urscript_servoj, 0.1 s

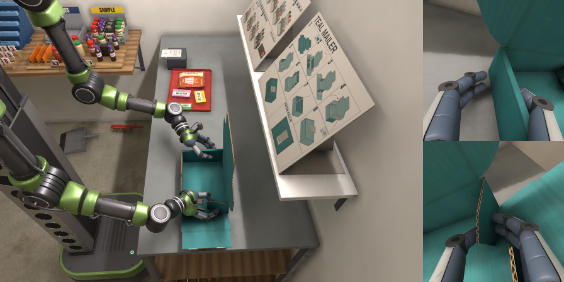R joints 8 -6 76 86 -49 25, 577 -186 846, 81 5 -58, -13 -95 -27, 0, tips 0 -8 144, 12 6 145, -12 8 145. L joints -3 -1 74 81 -58 23, 578 63 864, 77 -33 -55, -24 -94 22, 28, tips 0 25 145, 12 -19 147, -12 -20 147. Torso joints 737. Base. Camera 517 -656 1806, 6 64 -77, 100 -6 2
servoj([0.1426, -0.0961, 1.3326, 1.4943, -0.8488, 0.4405]) # right
rq_move(255) # right
set_thumb([0.000, -0.008, 0.144]) # right
set_index([0.012, 0.006, 0.145]) # right
set_middle([-0.012, 0.008, 0.145]) # right
servoj([-0.0497, -0.0190, 1.2952, 1.4198, -1.0076, 0.4012]) # left
rq_move(198) # left
set_thumb([0.000, 0.025, 0.145]) # left
set_index([0.012, -0.019, 0.147]) # left
set_middle([-0.012, -0.020, 0.147]) # left
set_torso([0.737])
set_base([0.000, 0.000, 0.0000])

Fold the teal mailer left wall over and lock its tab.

servoj([0.1542, -0.0903, 1.2992, 1.5322, -0.8735, 0.3935]) # right
set_thumb([0.000, 0.020, 0.125]) # right
set_index([0.012, -0.016, 0.133]) # right
set_middle([-0.012, -0.014, 0.134]) # right
servoj([-0.0450, -0.0152, 1.2629, 1.4373, -1.0076, 0.3331]) # left
rq_move(228) # left
set_thumb([0.000, 0.022, 0.145]) # left
set_index([0.012, -0.015, 0.147]) # left
set_middle([-0.012, -0.015, 0.147]) # left
set_torso([0.735])
set_base([0.000, 0.000, 0.0001])
